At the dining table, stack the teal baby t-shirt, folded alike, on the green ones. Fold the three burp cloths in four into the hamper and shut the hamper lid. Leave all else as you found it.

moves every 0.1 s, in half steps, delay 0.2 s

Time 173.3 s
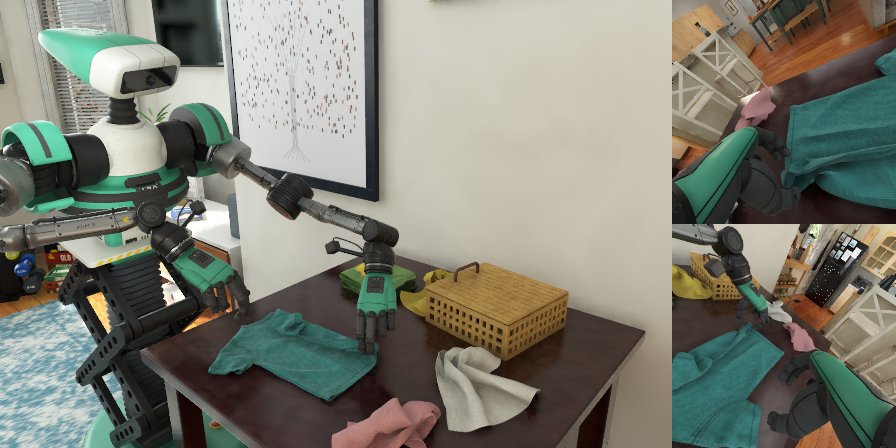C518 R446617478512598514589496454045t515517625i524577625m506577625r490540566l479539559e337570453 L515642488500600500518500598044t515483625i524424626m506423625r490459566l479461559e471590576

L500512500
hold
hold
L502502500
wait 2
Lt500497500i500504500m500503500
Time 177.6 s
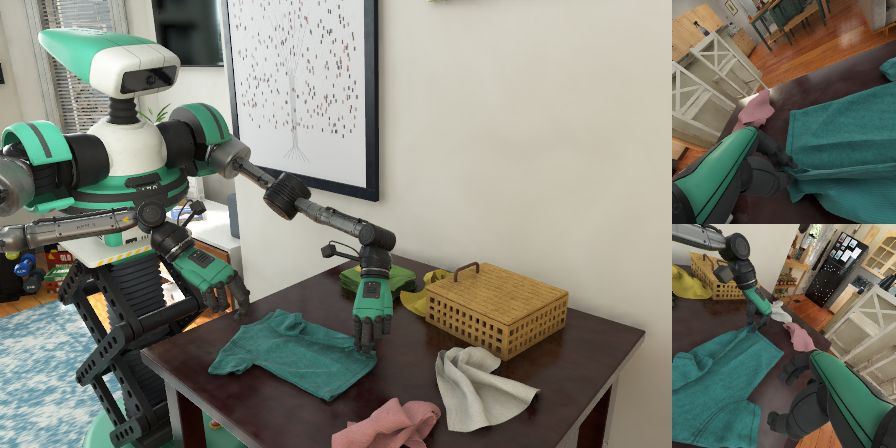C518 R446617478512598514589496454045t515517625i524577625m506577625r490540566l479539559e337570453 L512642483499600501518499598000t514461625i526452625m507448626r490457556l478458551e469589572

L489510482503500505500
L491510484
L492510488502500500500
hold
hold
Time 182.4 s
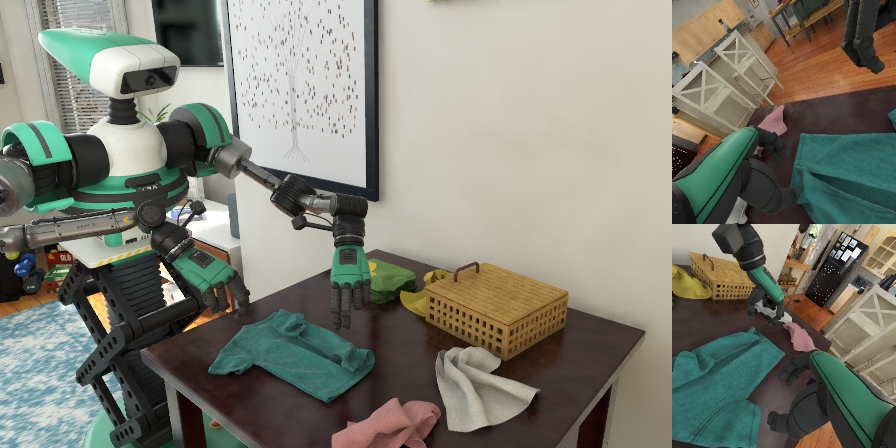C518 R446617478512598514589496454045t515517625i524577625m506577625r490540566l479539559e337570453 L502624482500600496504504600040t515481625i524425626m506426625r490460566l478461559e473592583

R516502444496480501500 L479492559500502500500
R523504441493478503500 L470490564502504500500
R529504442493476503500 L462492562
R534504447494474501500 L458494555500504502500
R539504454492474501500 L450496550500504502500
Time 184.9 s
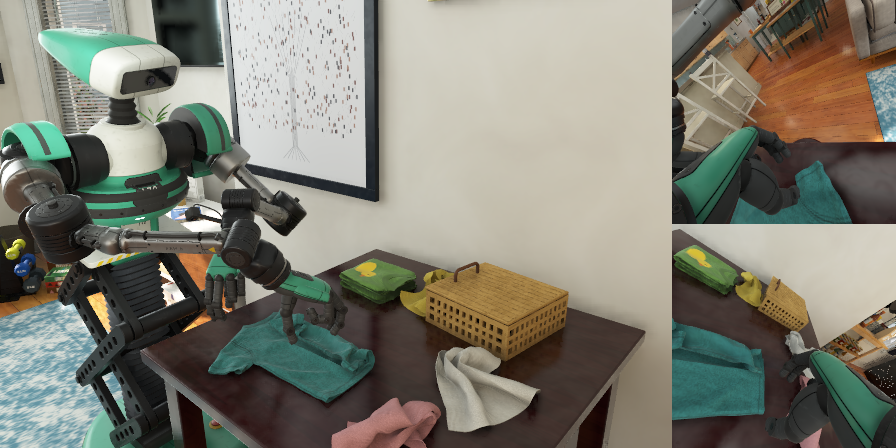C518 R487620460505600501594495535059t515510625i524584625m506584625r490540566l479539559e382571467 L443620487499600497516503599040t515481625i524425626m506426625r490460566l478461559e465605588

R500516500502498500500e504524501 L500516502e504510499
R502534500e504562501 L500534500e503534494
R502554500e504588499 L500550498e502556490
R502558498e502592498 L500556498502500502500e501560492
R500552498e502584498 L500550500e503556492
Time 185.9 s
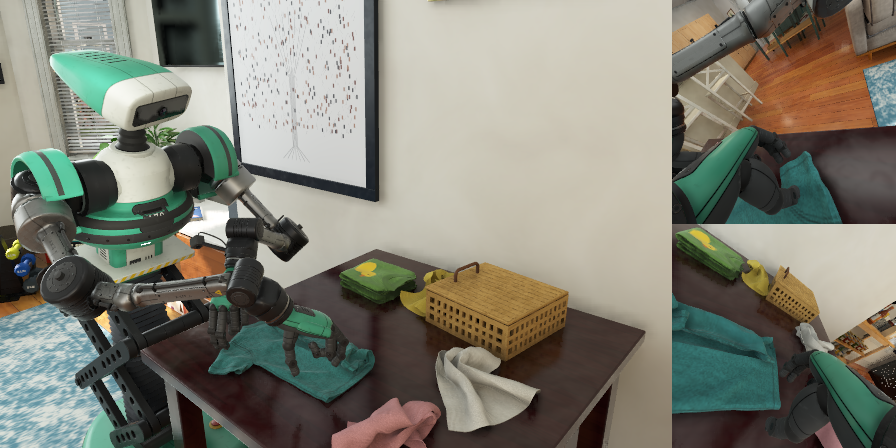C518 R487637459505600502593495535059t515510625i524584625m506584625r490540566l479539559e383601467 L443637487499600497517503599040t515481625i524425626m506426625r490460566l478461559e466624587

R500494502 L498494500498500500500
L498500502
hold
hold
Le518484499
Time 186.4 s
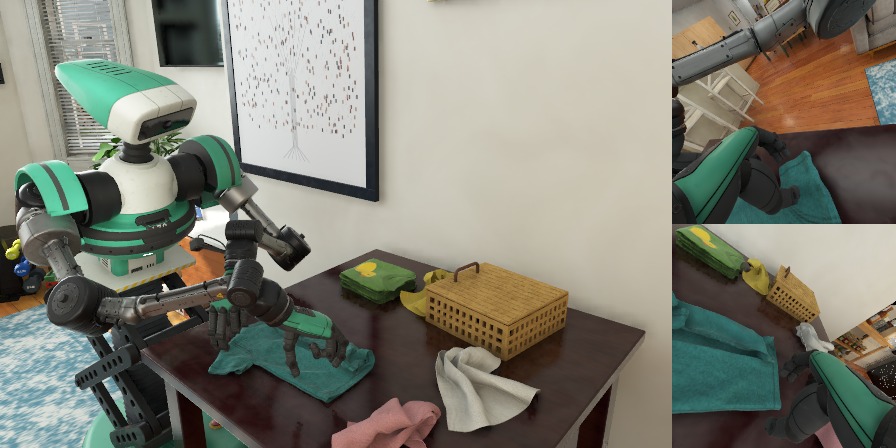C518 R487637460505600501593495535059t515510625i524584625m506584625r490540566l479539559e384608467 L443637487499600496517504599040t515481625i524425626m506426625r490460566l478461559e467629585

L498502500e540460503
Le550446507
L498502502500500500500e550440507
Le546440504
L500504500e540438503
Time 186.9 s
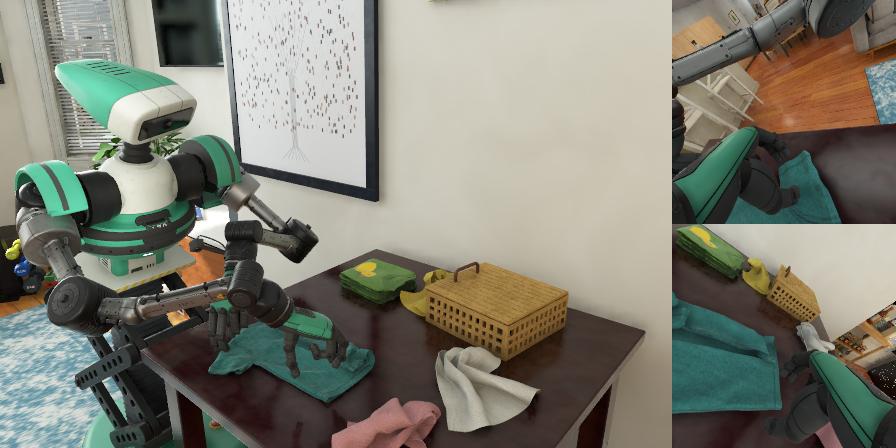C518 R487638459505600501593495535059t515510625i524584625m506584625r490540566l479539559e384608467 L443638486500600497517504599040t515481625i524425626m506426625r490460566l478461559e474622586

Le526454501
hold
hold
hold
R500508500 L500508500
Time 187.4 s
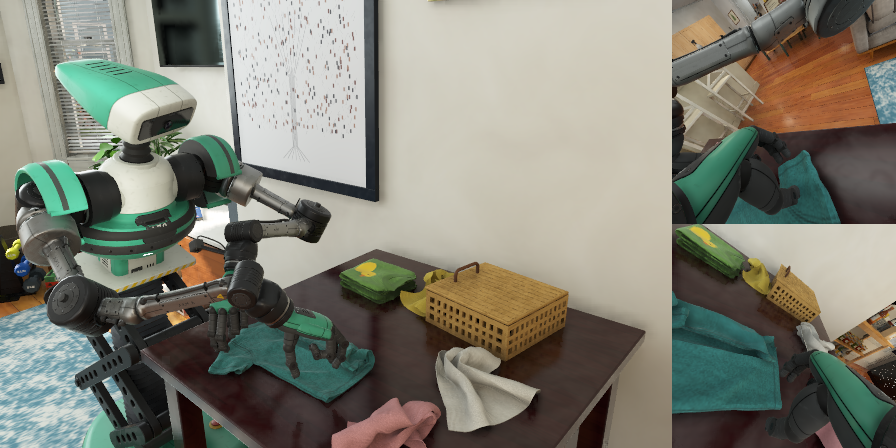C518 R487638459505600501593495535059t515510625i524584625m506584625r490540566l479539559e384608467 L443638487500600497516503599040t515481625i524425626m506426625r490460566l478461559e482610587

R502514500 L500516500
R504524503 L500524500
R504530503 L500530498
R504534503 L500532498
R506532503502500500500 L500532498
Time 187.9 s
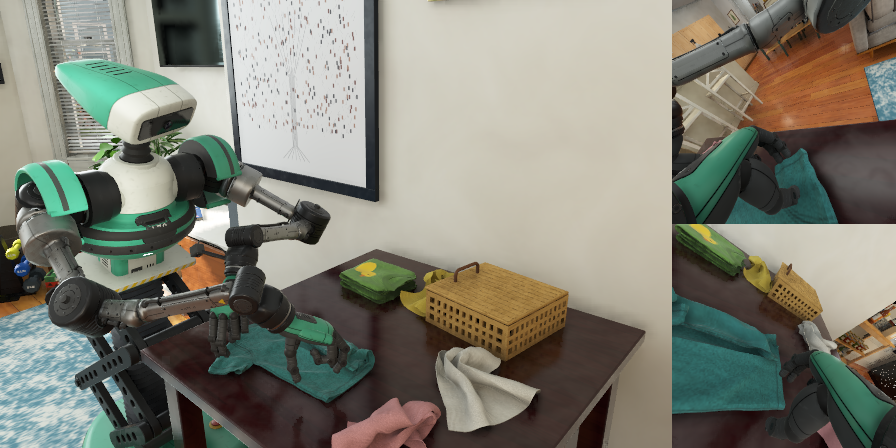C518 R487641460505600501593495535059t515510625i524584625m506584625r490540566l479539559e384609468 L443641486499600497516503599040t515481625i524425626m506426625r490460566l478461559e482612588

R503526505 L500526498
R502518502 L500518498
R500510500 L498510500
R500504500
hold
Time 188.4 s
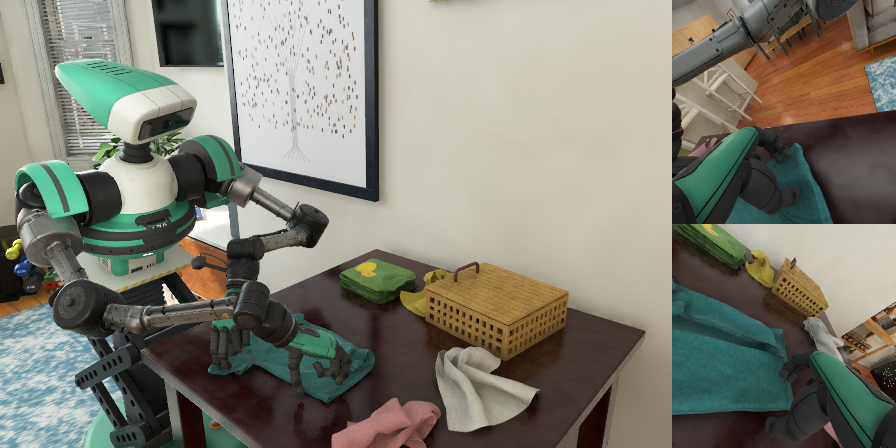C518 R488648460505600502593495535059t515510625i524584625m506584625r490540566l479539559e385611469 L443648486499600497516503599040t515481625i524425626m506426625r490460566l478461559e480614588

hold
R500504500 L500504500
R500506500 L500506500
R500508502 L500508500
R500510502 L500510500
R500510500 L500512500
R500510498
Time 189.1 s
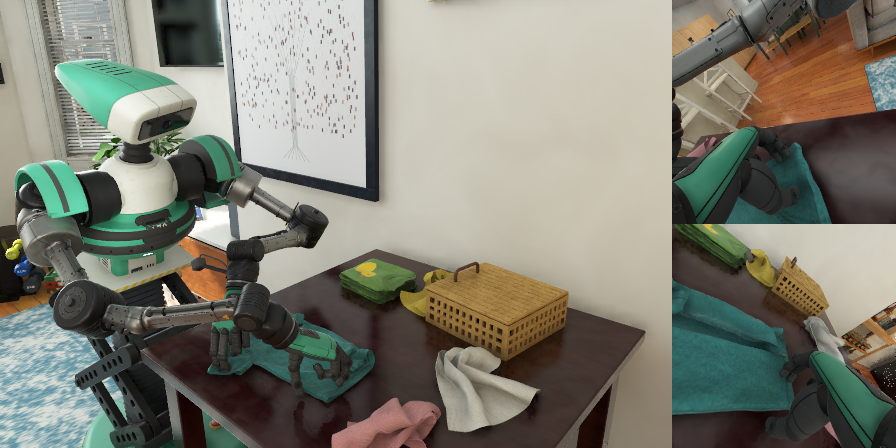C518 R488648461505600502593495535059t515510625i524584625m506584625r490540566l479539559e385611470 L443648486499600497516504599040t515481624i524425626m506426625r490460566l478461559e480614588

R502512498
R502512500 Lt501500500
L502510500t501497500i499503500m500502500
L502510502t501490499i499506499m500505499r500500498l501500499
R500512498t501500500 L501510504t502484497i499509498m500508498r500500497l501500497
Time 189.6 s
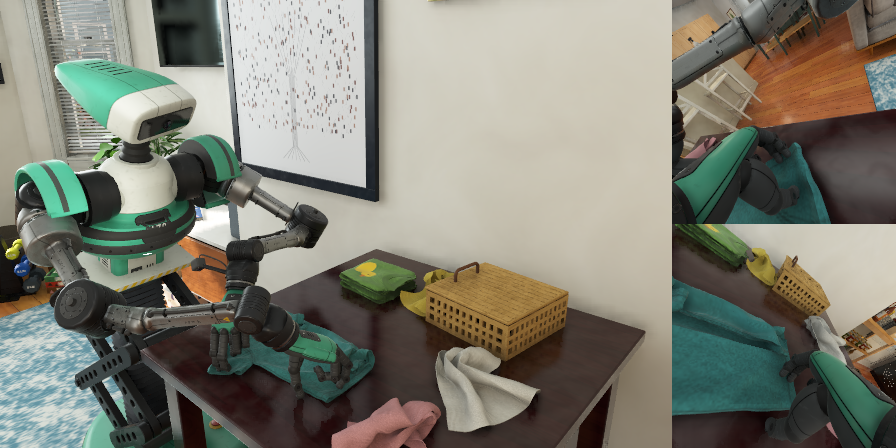C518 R489650461505600502593495535060t515509625i524584625m506584625r490540566l479539559e385611470 L443648486500600497517503599040t514481624i524425626m506426625r490460566l478461559e480614588

L501510504t502482496i499509498m500508498r500500497
L502508502t502487497i500507499m500507499r500500497l501500497
L502506502t501492498i500505499m500505499r500500497
L503506505t500495499i500505499m500504499r500500497l500500498
Rt501501500 L503508505t500496499i500504499m500504499r500500497l500500498
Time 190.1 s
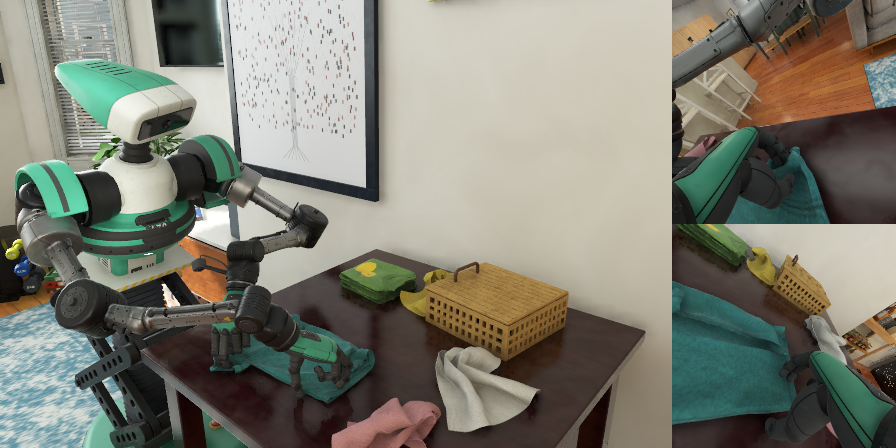C518 R489650461504600502593495535060t515509624i524584625m506584625r490540566l479539559e385611470 L443649487499600497517503599012t516463621i523436624m506436623r490460563l479461556e480615589

L501508504t500496500i500504500l500500498
L501508504m500503500r500499497l500499498
L501510504t500496499i499503500m500503500l500499498
L503510507t500495499i499505500m499504500
L503512507m499504499r500499499l500499499
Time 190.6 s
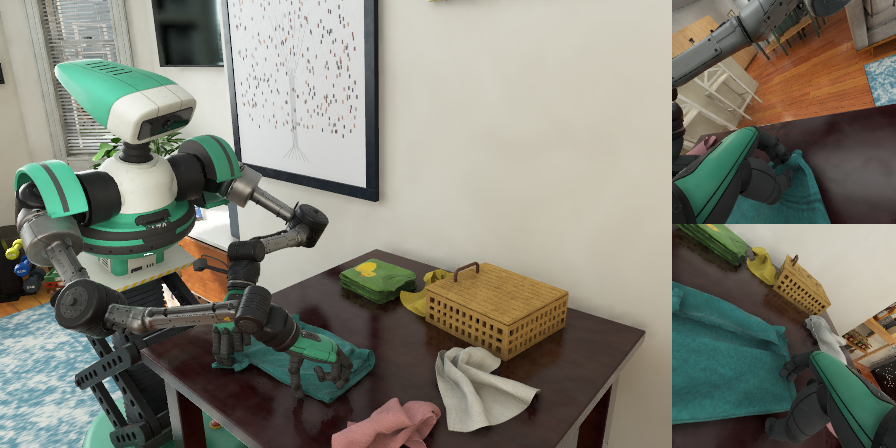C518 R489650461504600502593495535060t515509624i524584625m506584625r490540566l479539559e385611470 L443649488499600496517504599002t516458621i523441623m506440623r490460558l479460553e480615591

R500512500 L503512507t500494498i500506499m500504499
L503512507t500493498m500505499r500499499
L503514507i499506498r499499499
L503512509t500492497i499507498r499498499
Lm500505498
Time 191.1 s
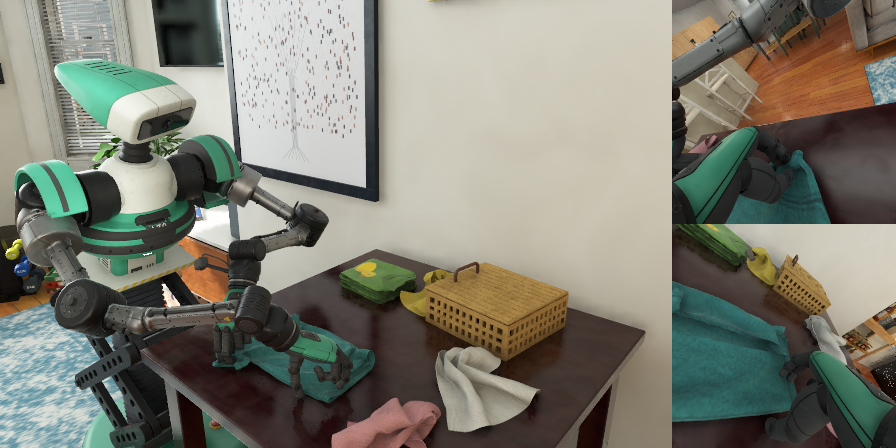C518 R489650461504600502593495535060t515509624i524584625m506584625r490540566l479539559e385611470 L443649489499600495516505599001t516458621i523442624m506442623r490459557l478459551e480615592

L501512506
hold
hold
L502514502t500491497
Rt501501501
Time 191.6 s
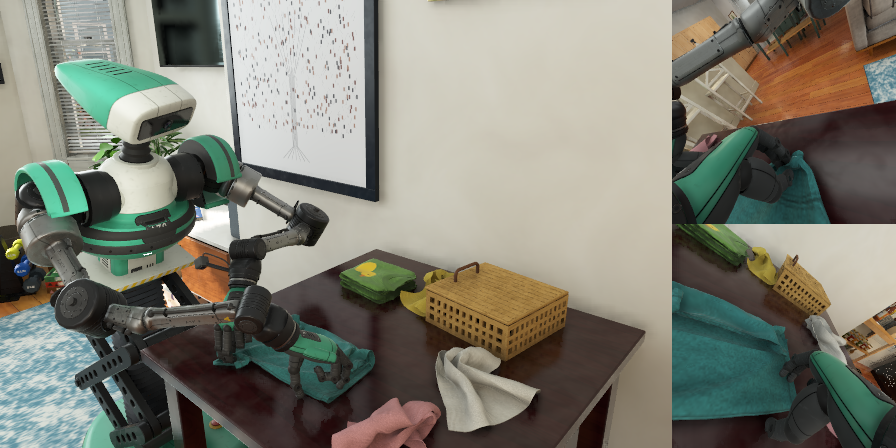C518 R489650461504600502593495535060t515509624i524584625m506584625r490540566l479539559e385611470 L443649490499600495516505599001t516458622i523442625m506443624r490457556l478459551e481615593

Lm499505498
Li499507498
Lm500506498
Rt501501500
L502502500500500500500
L502500502502500500500t500490497i499508498
L504492503502502500500t500490496
L506476503500504500500t500489496m499506497
L507468505496504499500i499508497m499507497
Rt501502500 L509468506496504501500
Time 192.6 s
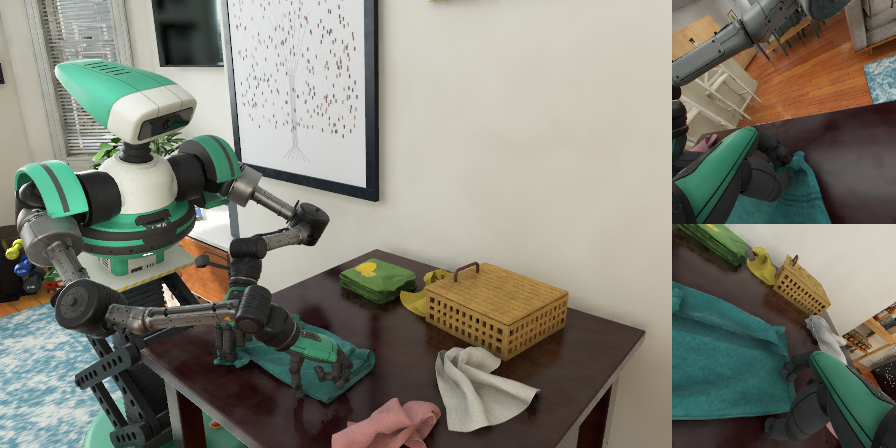C518 R489650461504600502593496535060t515509625i524584625m506584625r490540566l479539559e385611470 L444648490499600496517504599001t516459623i523443625m507443624r490457556l478459551e481614593

L513470508496506501500
L516472511496506501500
L518474513493506503500
L522476516493506503500
L522482516496506501500
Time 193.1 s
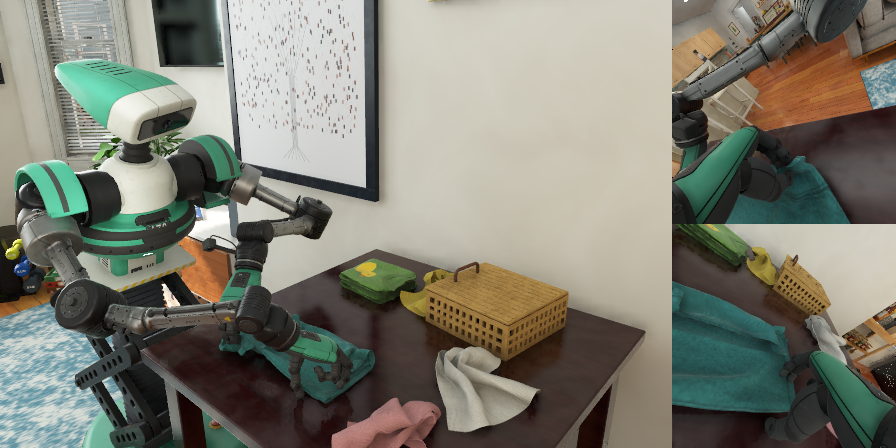C518 R489650461504600502593496535060t515509624i524584625m506584625r490540566l479539559e385611470 L447639492498600492521508597001t516459623i524444625m506444624r490457556l478459551e483611596

L518488513496504501500
L511494508
L506500503500502500500
hold
hold
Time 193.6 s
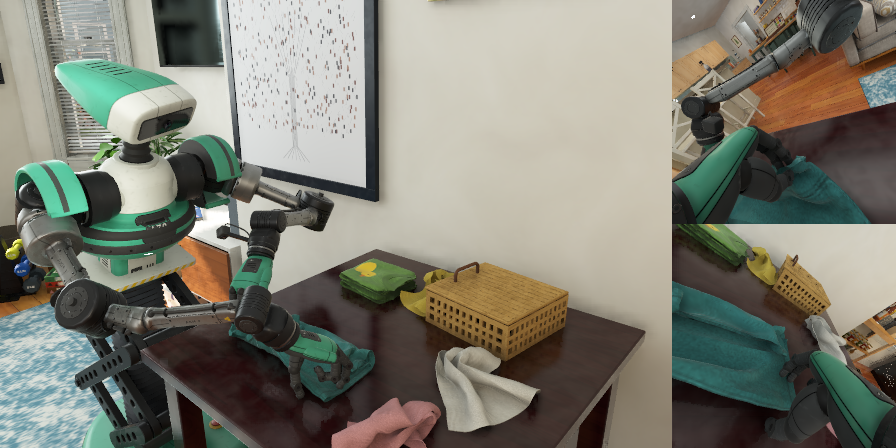C518 R489650461504600502593496535060t515509624i524584625m506584625r490540566l479539559e385611470 L451633496497599487525513596000t516459623i524444625m506444624r490457556l478459551e485608603

Rt501502500 L500504500
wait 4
L500504498
hold
hold
hold
L498498502
L493494503
Rt501503500 L491490504498500502500
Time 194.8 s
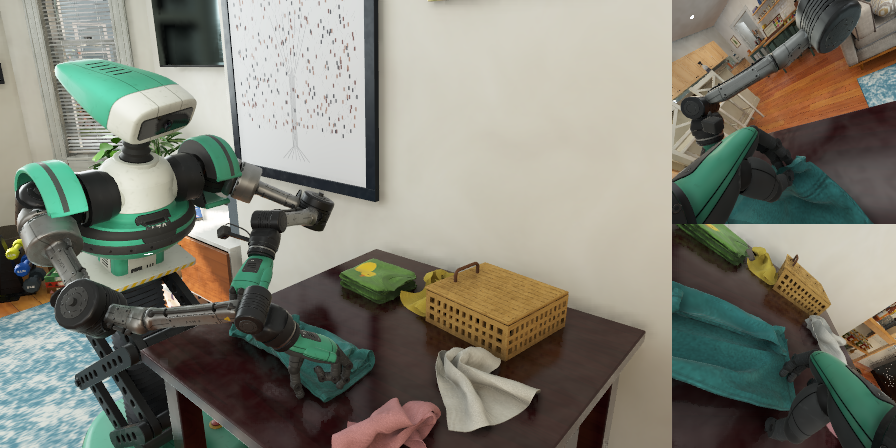C518 R489650461504600502593496535060t515509624i524584625m506584625r490540566l479539559e385611470 L451633496497599488526513596000t516459623i524444625m506444624r490457556l478459551e485608603

L491490504
L493496503
hold
hold
hold
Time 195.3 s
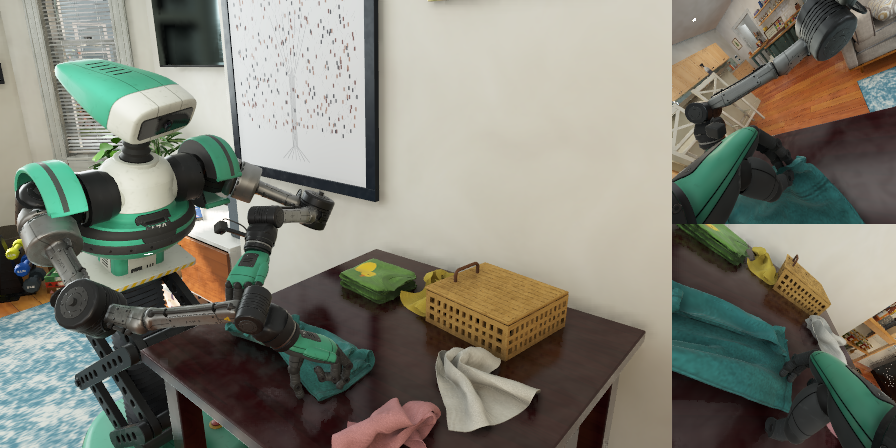C518 R489650461504600502593496535060t515509624i524584625m506584625r490540566l479539559e385611470 L449631497496599487526514596000t516459623i524444625m506444624r490457556l478459551e485608603

hold
Rt500504500i500498500m500497500
R502510500t500506500i500497500m500498500
R506510501t501512499i500495500m500496499r500500497l500500498
R508508503t501518499i499493500m500494499l501500497
R508508503t501514499r500500497l501501497
R508508503t501515498i500492499m500492499r500500497l501501497
R506508503t501513498i500491499m500492499r500500497
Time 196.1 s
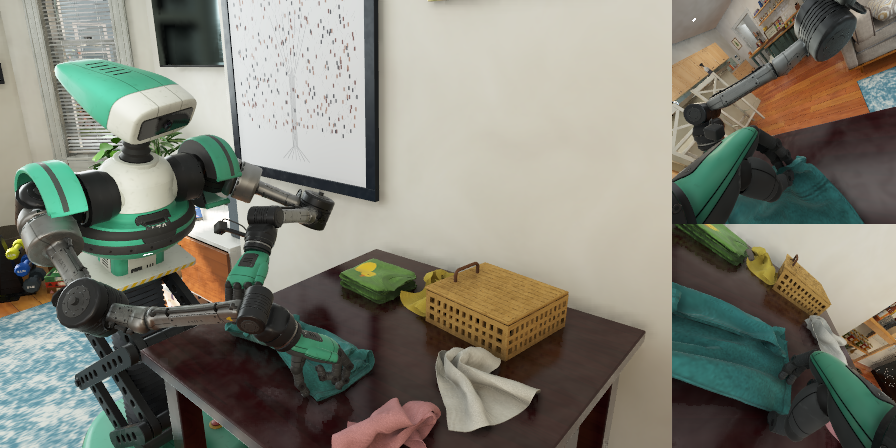C518 R489650461504600502593496535043t516520624i523577625m506578624r490540563l479539557e386611471 L449631497496599487526514596000t516459623i524444625m506444624r490457556l478459551e485608603

R506506501t500512498i500492499m500492499r500500497l500500498
R506506501t500508498i500493499m500493499r500500497l500500498
R506506501t500506498i500494499m500494499l500500498
R506506501t500505499i500494500m500495500r500501497l500501498
R506506503t500504500m500496500
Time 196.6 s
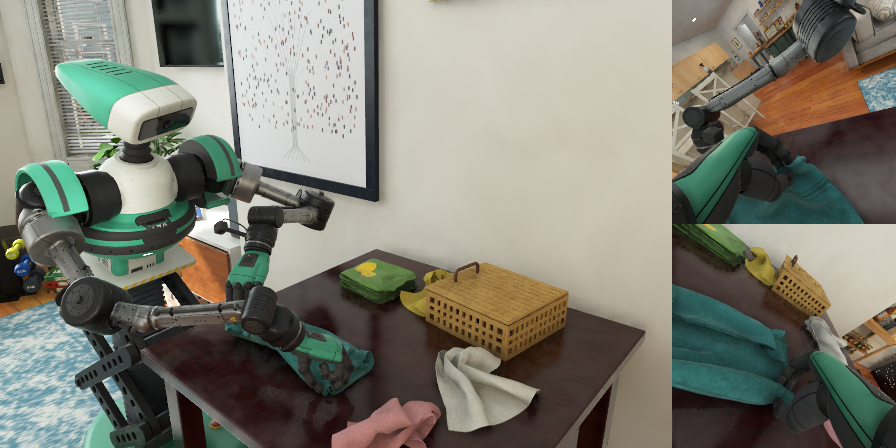C518 R491650462505600502593495535015t516536621i523566624m506566623r490540559l479540553e388611471 L449631497496599487526514596000t516459623i524444625m506444624r490457556l478459551e485608603

R504508503t500504500i499496500m500497500l500501499
R504508501t500504499i499496499m500496499r499501499l500501499
R506508501t500505499i500496499m500496499
R506508501r500502499
R506508501i500497500m500497500
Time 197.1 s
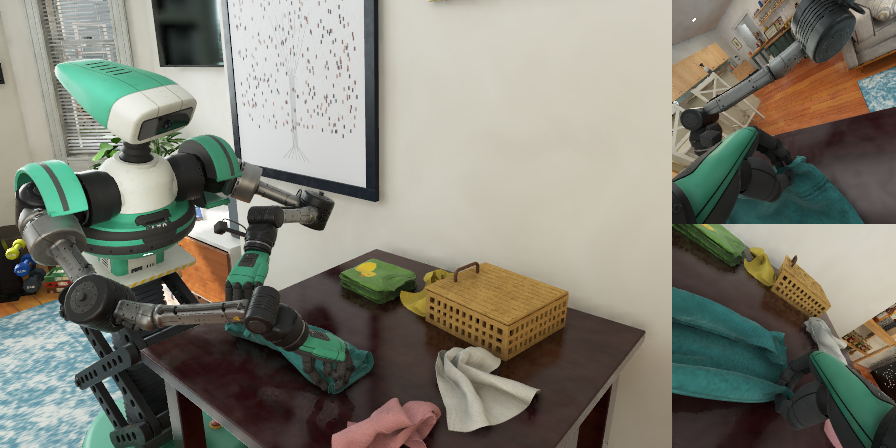C518 R493650462505600502593494535004t517541620i523560623m506561623r490541557l478541551e389610472 L449631497496599487526514596000t516459623i524444625m506444624r490457556l478459551e485608603

R506508501t500505499i500497500m500497500
R506508503t500506498m500497500
R506508503t500507498i499497500m500497500
R506508501i499497499m500496499
R504508501t501508497i499496499
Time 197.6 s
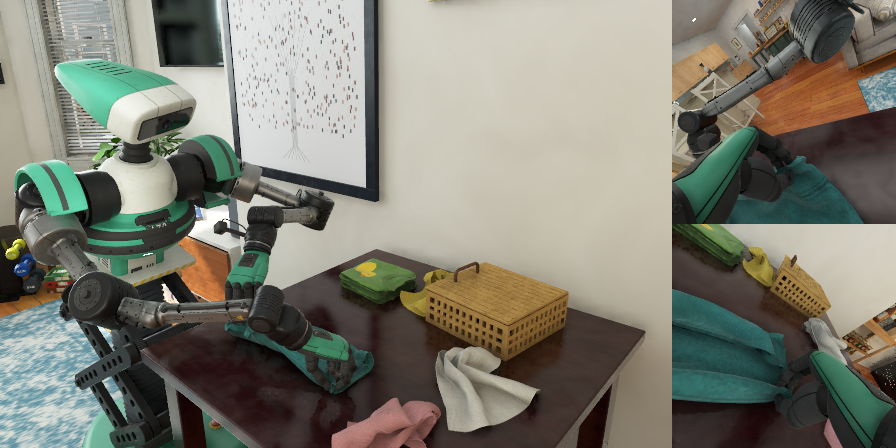C518 R494650463505600502593495535002t516541621i523557623m506558623r490543556l478542551e390609473 L449631497496599487526514596000t516459623i524444625m506444624r490457556l478459551e485608603

Rt501509497m500496499
hold
Ri500496499
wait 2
R500508498t501510497 L500510498
R498506498498500502500i499496499 L498518498498502500500
R498504498497500504500i499495499m499496499 L496526497498504500500
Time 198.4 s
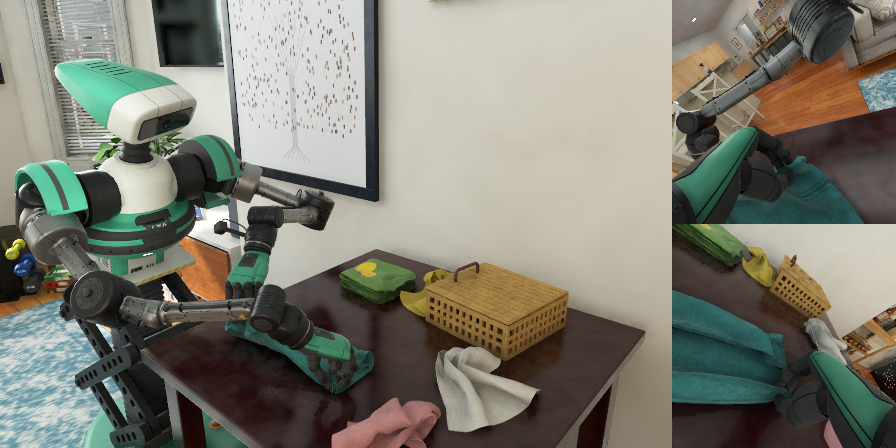C518 R495650463505600502593495535001t516541622i523556624m507557623r490543556l478542551e391608474 L449631497496599487526514596000t516459623i524444625m506444624r490457556l478459551e485608603

R498502498497500506500m499495498 L496530497498504502500
R498500498499498506500t501510496i499494498 L496530499496504501500
R500498498499498506500t501511496m500495498 L498528502496504501500
R502496498497498506500i499494498 L501520504494506501500
R504494501495498507500 L506512509493506503500
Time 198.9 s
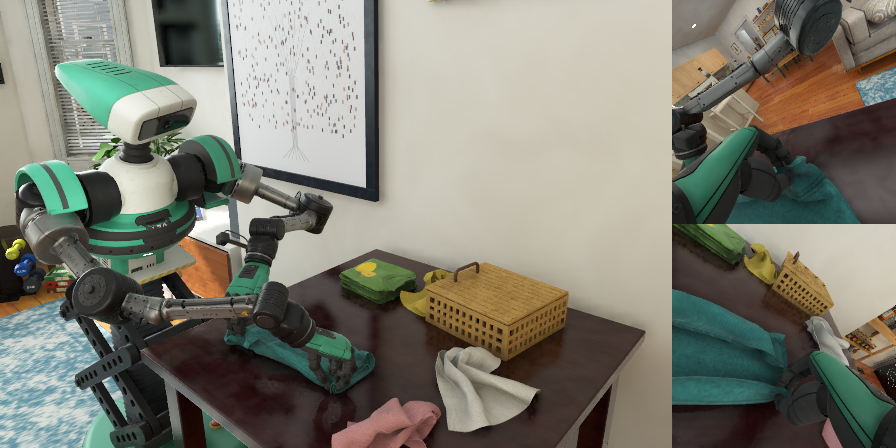C518 R494650462501600501593499536000t516541622i523557624m506556624r490543556l478542551e392607474 L448638496495599484529517594000t516459623i524444625m506444624r490457556l478459551e484610605

R507494505496498509500 L513506519491506503500
R509496508496496509500i499493498 L520506526491506503500
R511498508496496509500m500495498 L523506529491506504500
R511498508496498509500 L525506529491508504500
R511498508497498508500 L523508529491508503500
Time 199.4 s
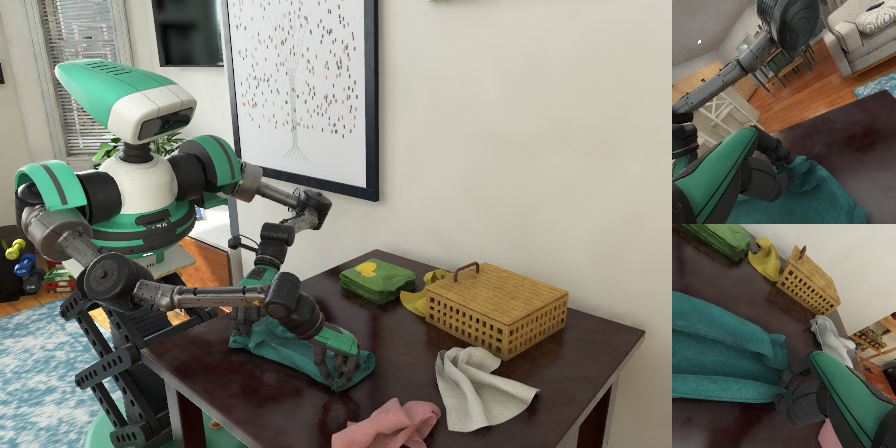C518 R496648463493600497592507539000t516541623i523556625m506556624r490543556l478542551e398601476 L451640500492597478534524591000t516459623i524444625m506444624r490457556l478459551e483610612

R509500506497498508500m499494498 L522508526491506503500e499480538
R509502506495496507500t501512496 L520510524491506504500
R507502505495496507500 L520512522493508505500
R506500503i499493498e530448538 L517514521493508503500
Rt501513495e524454535 L515512519493506503500
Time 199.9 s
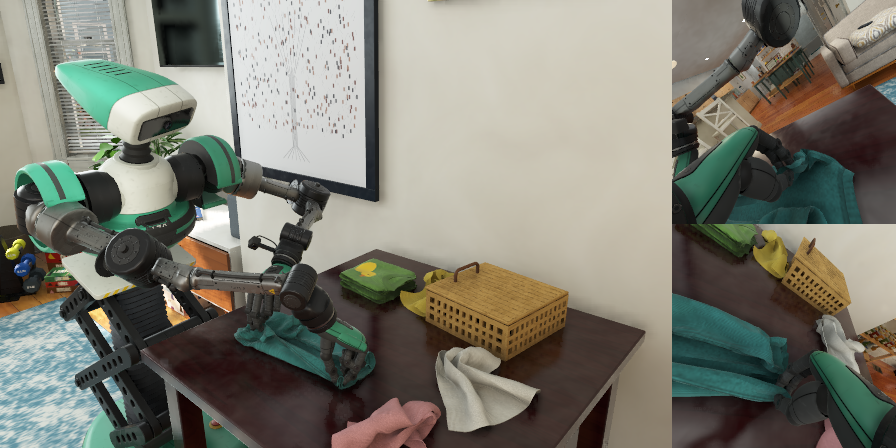C518 R498648465486599494590515541000t516541623i523556625m506555624r490543556l478542551e406592483 L457641507487595471539532587000t516459623i524444625m506444624r490457556l478459551e482606624

R500502500498500502500m500494497 L514510515495504503500
R498504502 L508508510
Ri498493497 L505506505
R500502500 L502504502500502500500
hold
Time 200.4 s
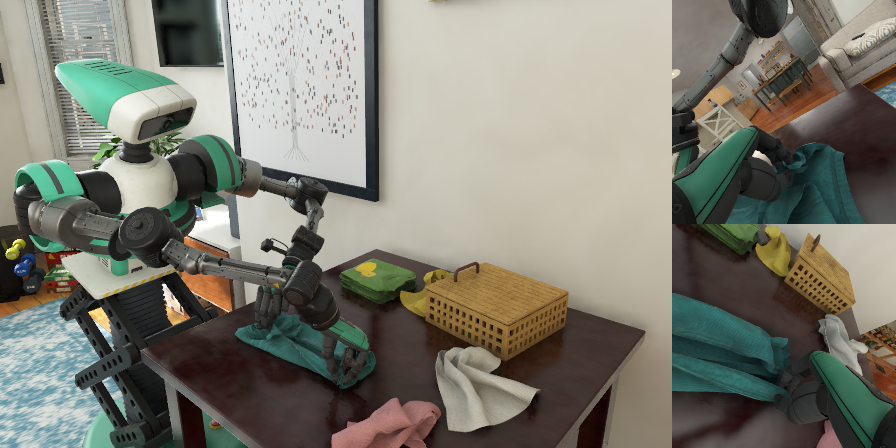C518 R498648465484598492589518541000t516541623i524555625m506555624r490543556l478542551e411584490 L461644511483593467542537583000t516459623i524444625m506444624r490457556l478459551e480605629

hold
L500502500
hold
hold
hold
L498500500
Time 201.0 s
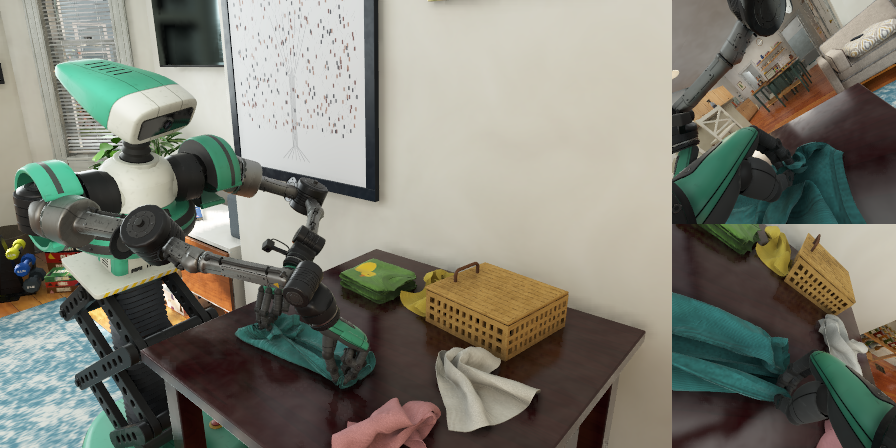C518 R498648466484598492589518541000t516541623i523555625m506555624r490543556l478542551e411583491 L461644511483593467543537582000t516459623i524444625m506444624r490457556l478459551e480605629

Re497504493
L500502502
hold
hold
L500502500
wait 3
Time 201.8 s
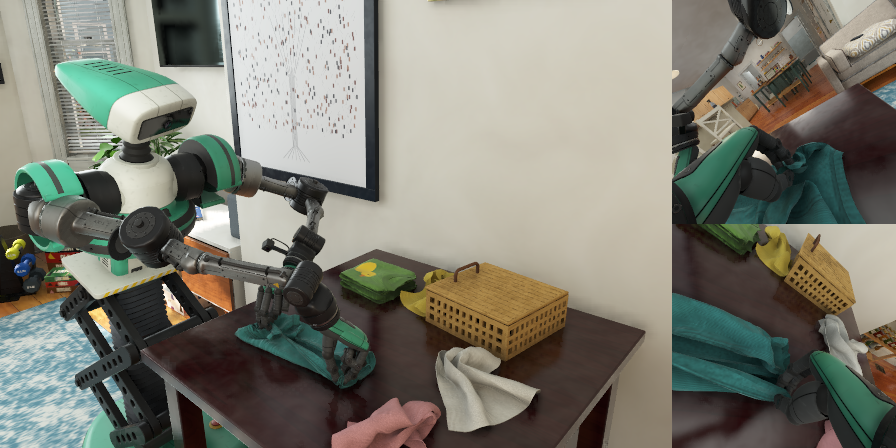C518 R498648466484598492589518541000t516541623i523555625m506555624r490543556l478542551e411584490 L461644511483593467543537582000t516459623i524444625m506444624r490457556l478459551e480605629

hold
Lt501491497i498506498m500504498r500500501
Lt500500499i499499499m500498499l500501501
L498500500t499512501i500491500m500490500r500501505l501502506
Lt499515502i500488500m500488501r500502505l501502505
Lt499514502i500490501r500501504
Lt500507501r500500502l500500502
Lr500500502
Lr500500502l500500502
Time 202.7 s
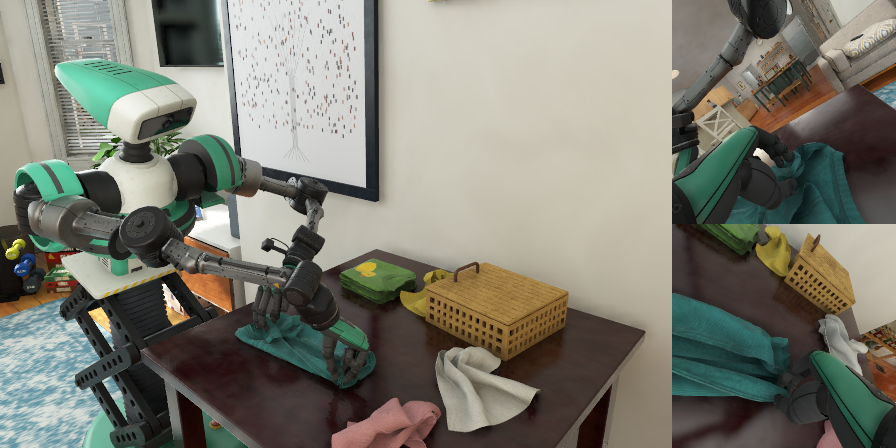C518 R498648466484598492589518541000t516541623i523555625m506555624r490543556l478542551e411584490 L460643511483593467543537582022t515471624i524434625m506434625r490459561l479461556e480605629

Lr500500502
Lr500500502l501500502
L500500500
Lr500501501
hold
L498500500r500501501
hold
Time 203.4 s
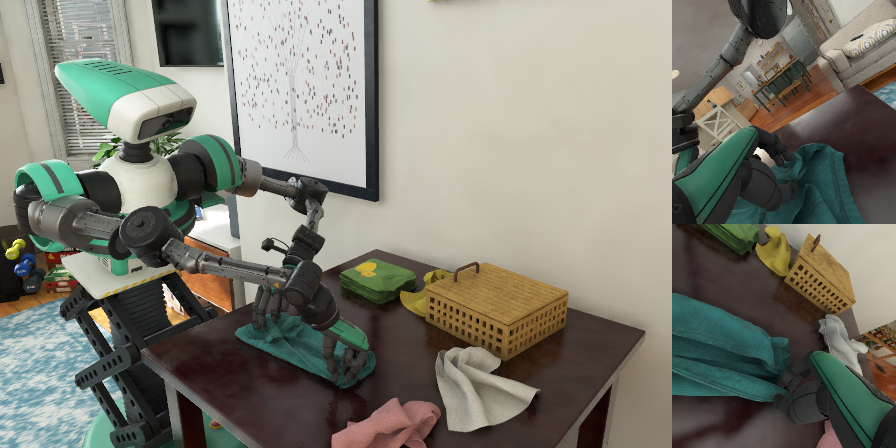C518 R498648466484598492589518541000t516541623i523555625m506555624r490543556l478542551e411584490 L460643511483593467543537582029t515475624i523431625m506432625r490459565l479461560e480605629

hold
L500500500
hold
hold
hold
R503500496503502496500e476532461 L501486506500498500500t500501500i500498500m500498500
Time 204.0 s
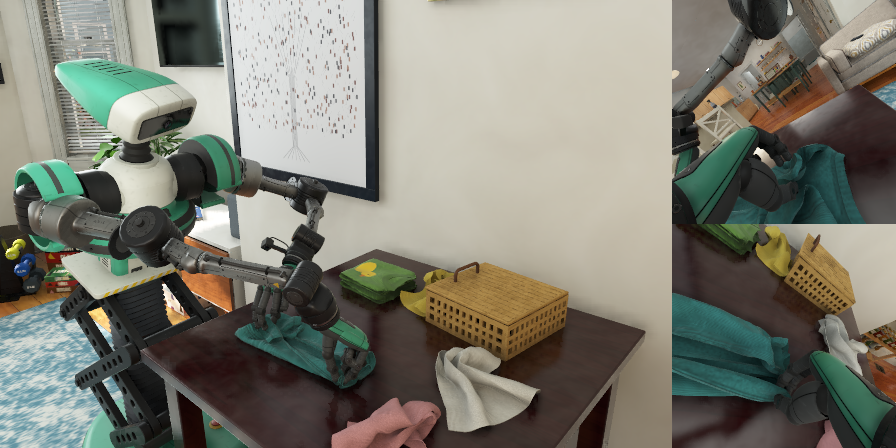C518 R498648466484598492589518541000t516541623i523555625m506555624r490543556l478542551e411584490 L460643511483593467543537582029t515475624i523431625m506432625r490460566l479461560e480605629

R500500498506506491500e452562430 L504468511502494498500t500503500i500496500m500496500
R492502497506508487500 L508458514505492497500
R492498499507508485500 L513454517505492497500
R494502501506506487500 L529460521506490499500t500501500
R498502500506506489500 L547466523509488497500
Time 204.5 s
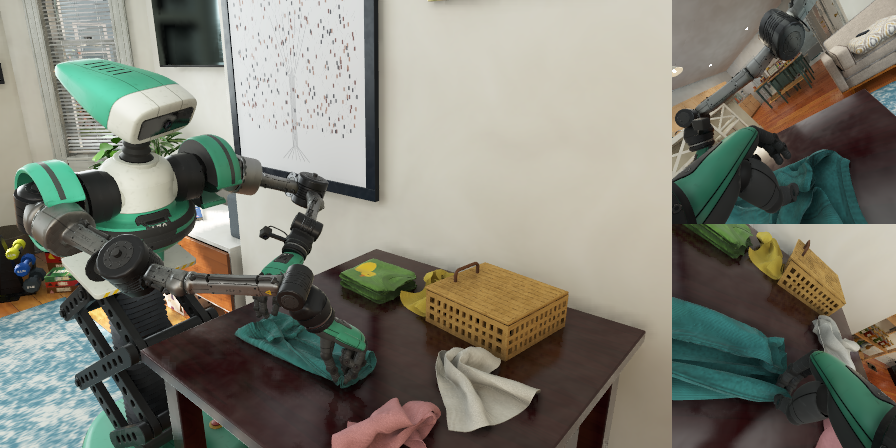C518 R498648465491599496592510538000t516541623i523555625m506555624r490543556l478542551e403594480 L462635513486594468539535585035t515478624i523428625m506428625r490460566l479461560e481601631

R498502498504506489500 L567474520509486497500
R496502497504504489500 L581476514509486497500
R496504497504504491500 L586480507509486497500
R498502498504504491500 L587484499509486496500
R498502500504504491500 L578490485511486496500
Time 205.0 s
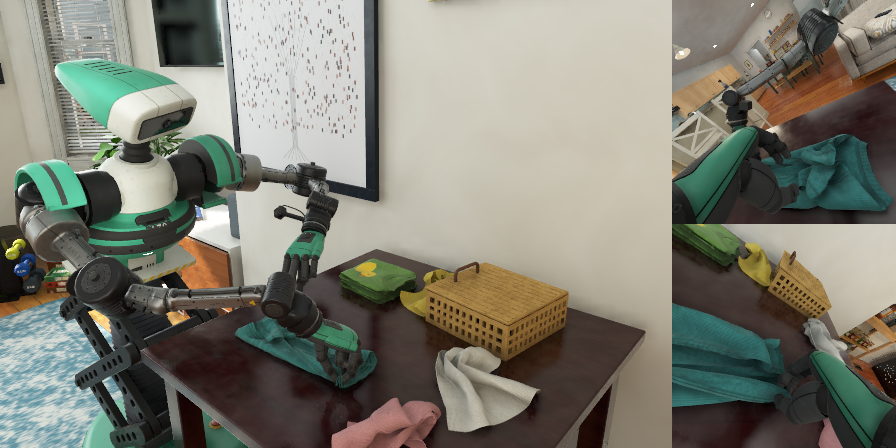C518 R497647465501600500594499533000t516541623i523555625m506555624r490543556l478542551e394602473 L476627519491596473530529591036t515478624i523428625m506428625r490460566l479461560e481594635

R496502499504504491500e477512484 L566496471511486498500
R496502499504506491500 L556502461509484497500e519506449
R496502497504506491500t501513495 L551506454509484497500
R498502500502504490500 L550508450509484497500
R498502500502504490500 L550512446507484497500
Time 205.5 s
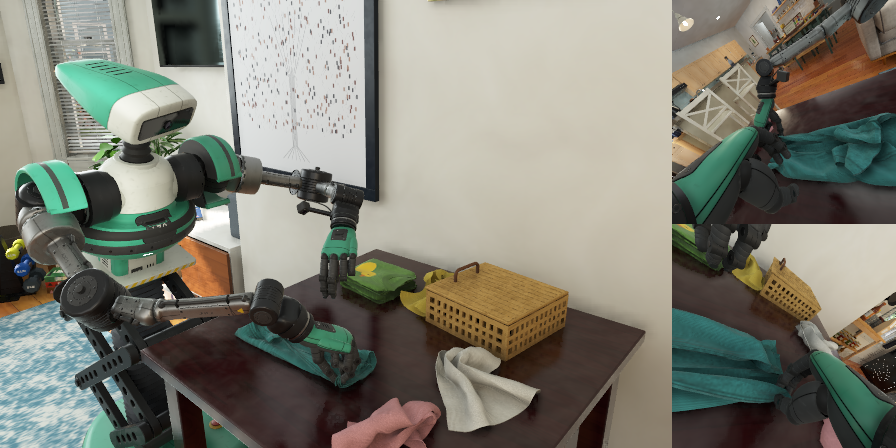C518 R497647465510599503595489528000t516541623i523555625m506555624r490543556l478542551e389607470 L498624513496598482516519597036t515478624i523428625m506428625r490460566l479461560e485596626

R498502500503504492500 L550516446507484497500
R498502498503504492500 L545518451507486497500
R498502500501504494500e489516502 L536516460504488499500
R498504500501504496500e491512503 L526514468502492498500
L515508482
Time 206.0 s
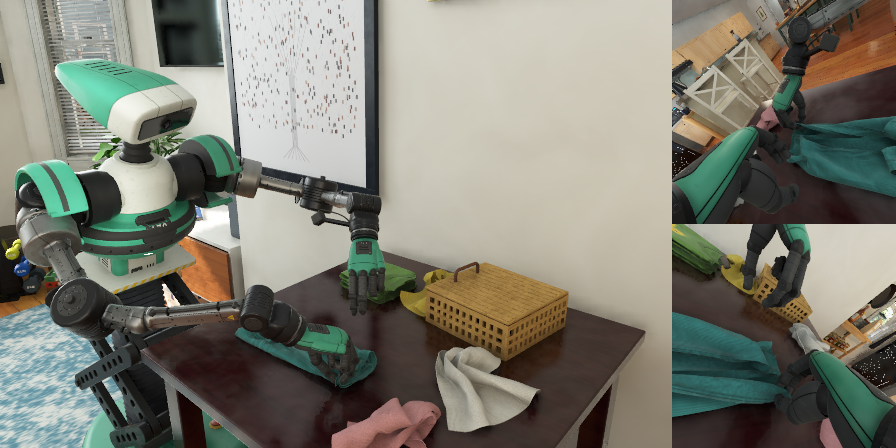C518 R497647464518598505595481524000t516541623i523555625m506555624r490543556l478542551e384611469 L511628499499599489503512599036t515478624i523428625m506428625r490460566l479461560e488598608

L505504495
hold
hold
hold
L497506493500502500500
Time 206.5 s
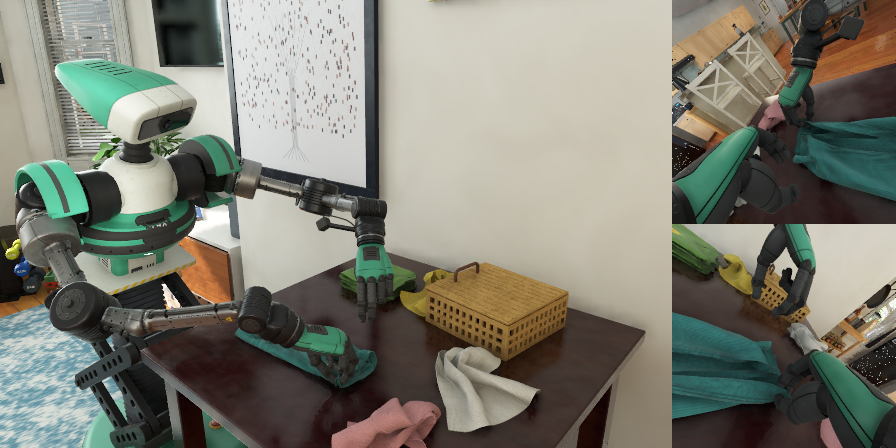C518 R497647464520598505595480523000t516541623i523555625m506555624r490543556l478542551e383612469 L514629496500599489501511599036t515478624i523428625m506428625r490460566l479461560e488599602

L497512483498504500500
L495520473498508500500
L495528469498510500500
L495532469498512500500
L496534475496512499500
L496536479496510499500
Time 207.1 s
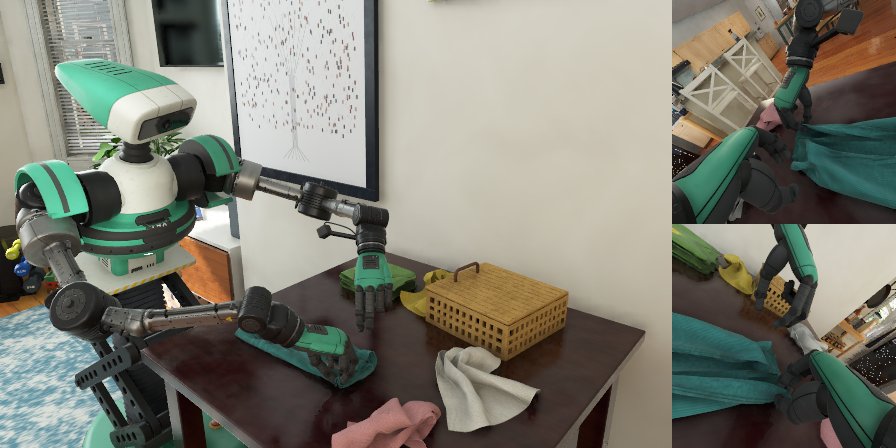C518 R497647464520598505595480523000t516541623i523555625m506555624r490543556l478542551e383612469 L513632492499599488505512599036t515478624i523428625m506428625r490460566l479461560e488600597

L497538483498508500500
L498540487500508500500
L499540492500506500500
L499534496e499502494
L498524498498502500500
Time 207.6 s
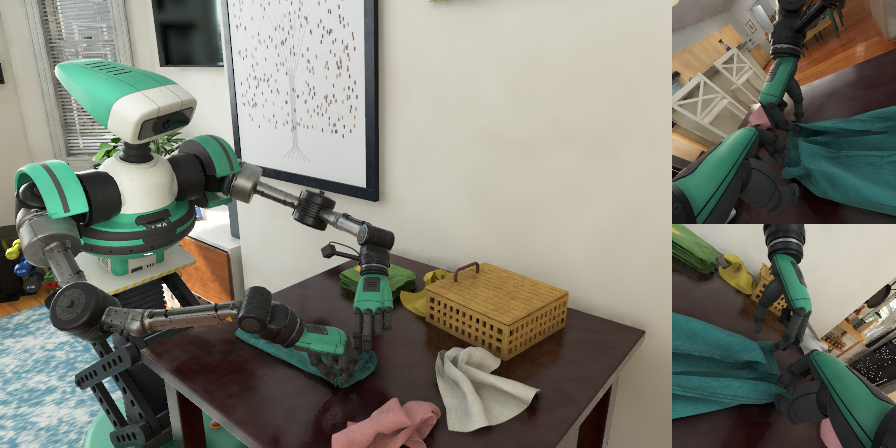C518 R497647464520598505595480523000t516541623i523555625m506555624r490543556l478542551e383612469 L513641485498599487515514598036t515478624i523428625m506428625r490460566l479461560e485604590

L500512500
hold
hold
hold
Lt500498500i500502500m500502500
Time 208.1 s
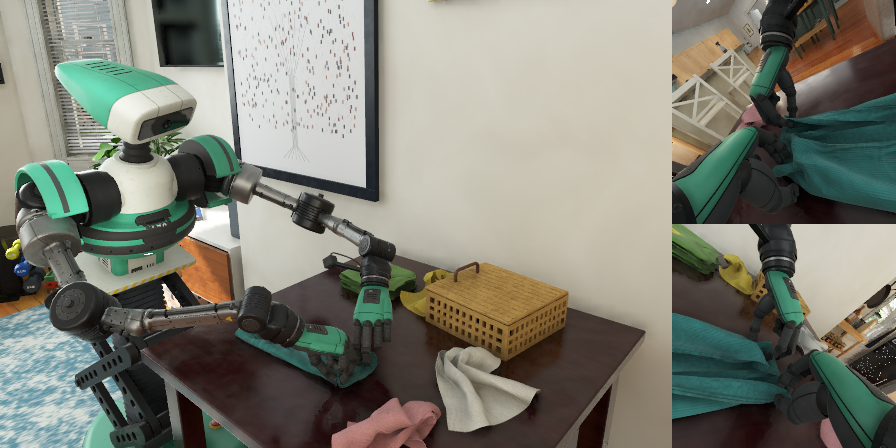C518 R497647464520598505595480523000t516541623i523555625m506555624r490543556l478542551e383612469 L512647484498599486517514597036t515478624i523428625m506428625r490460566l479461560e485605589

Lt500495500i500505500m500505500
Li500505500
Lt500495500i500505500m500505500
Lt500495500i500505500m500505500
Lt500495500i500505500m500505500
Lt500495500i500506500m500505500
Lt500496500i500506500m500505500
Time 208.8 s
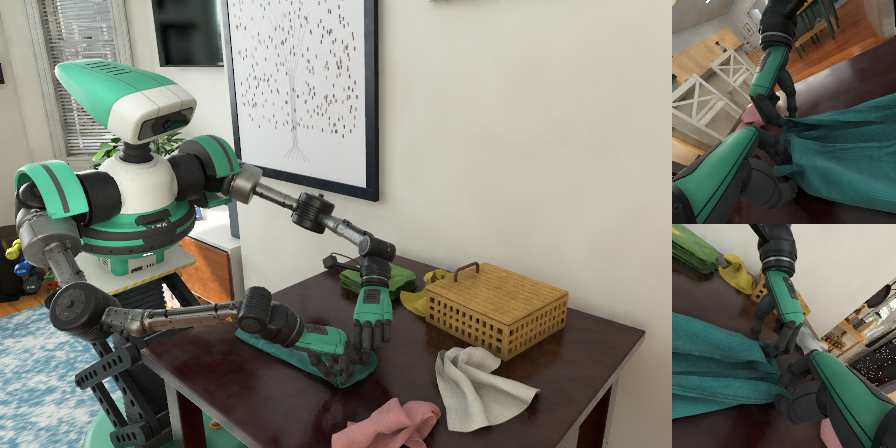C518 R497647464520598505595480523000t516541623i523555625m506555624r490543556l478542551e383612469 L512648484498599486517514597023t515473624i524434626m506435625r490460566l479461560e485605589

Lt500495500i500506500m500505500
Lt500495500i500506500m500505500
Lt500495500i500506500m500505500
Lt500495500i500507499m500505500
Lt500495500i500507499m500505500
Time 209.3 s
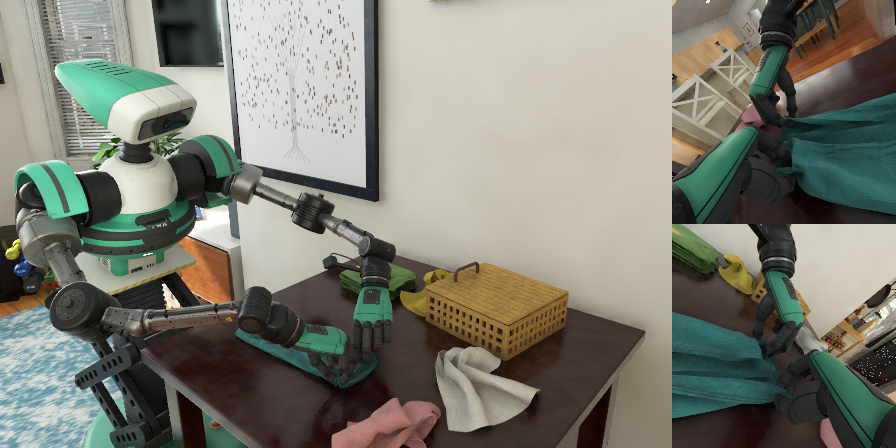C518 R497647464520598505595480523000t516541623i523555625m506555624r490543556l478542551e383612469 L512648484498599486517514597008t515465625i524443626m506442625r490460566l479461560e485606589

Lt500494500i500507499m500505500
Lt500493500m500505500
Lt500492499m500506499
Lt501492498i498504499m500504498
Lt502485495i497507497m499508496r500500498l500500498
